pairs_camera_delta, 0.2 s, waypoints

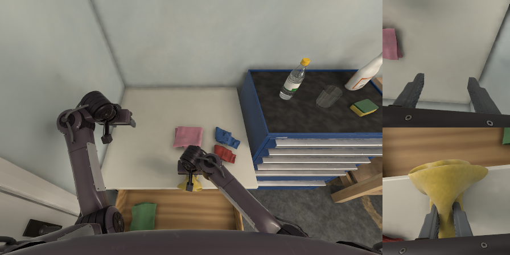R 3 208 794, 0 51 86, -100 -1 1, 19. L -269 -12 716, 0 24 97, -100 -1 0, 66. Base. Head 0 54. Camera 1636, 0 -58 -82

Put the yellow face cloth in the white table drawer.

R: position x=+12 y=+35 z=-24 rotation rx=-0.2 ry=+0.2 rz=+0.0 grip=-8 | L: position x=+1 y=+1 z=-2 | base forward=+0 left=+0 turn_left=+0.0
